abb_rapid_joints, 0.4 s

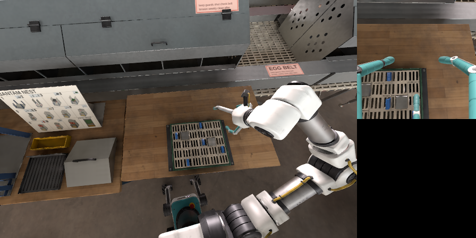R joints 159 65 -92 108 -83 105 -9, 588 -302 177, 43 -10 -90, -58 -79 -19, 116, tips 0 -64 199, 56 32 200, -56 32 200. Torso joints 71. Base. Camera 414 -20 718, 35 -7 -93, -22 -98 0
MoveAbsJ [159.4,64.7,-91.9,108.3,-82.6,105.4,-9.3], vmax, fine, tool0;
g_MoveTo 116.0;
Set_thumb [0.0,-64.3,199.4];
Set_index [55.8,32.3,199.7];
Set_middle [-55.7,32.3,199.9];
Set_torso [71.4];
Set_base [0.0,0.0,0.0];

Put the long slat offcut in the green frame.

Stop;
